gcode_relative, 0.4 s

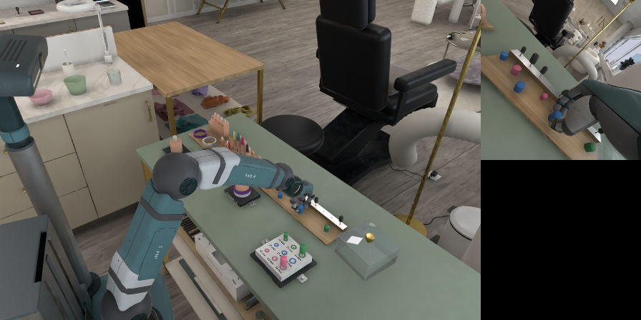R 627 228 33, 4 1 -100, 94 35 4, 16, tips 15 31 124, 24 62 125, 6 62 125. Camera 160 -538 870, 26 76 -59, 94 -33 -1

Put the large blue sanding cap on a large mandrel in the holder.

G91 G1 X0.6 Y1.1 Z18.4 A0.0 B0.0 C0.0 S0.0
M100 (thumb) 0.6 5.9 -1.6
M100 (index) 0.0 -3.0 0.1
M100 (middle) 0.0 -1.9 -1.0
